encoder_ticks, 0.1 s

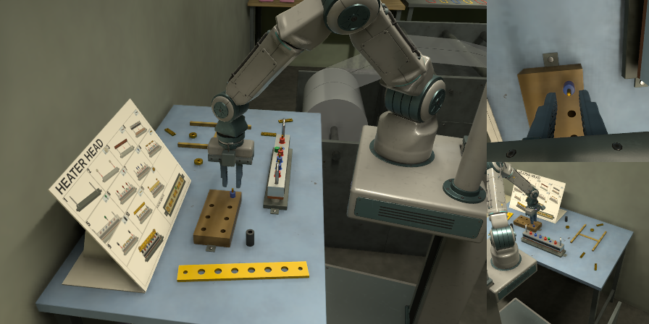R joints -58 44 -42 115 47 39 66, 473 196 78, 0 0 -100, -99 -17 0, 25. Torso joints 550. Base. Camera 162 1023 702, 27 -80 -54, -95 -32 -1
1384,2547,1568,3358,2587,2497,2795,25,550,0,0,2048

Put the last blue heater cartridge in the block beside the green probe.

1386,2548,1571,3360,2591,2493,2792,25,550,0,0,2048
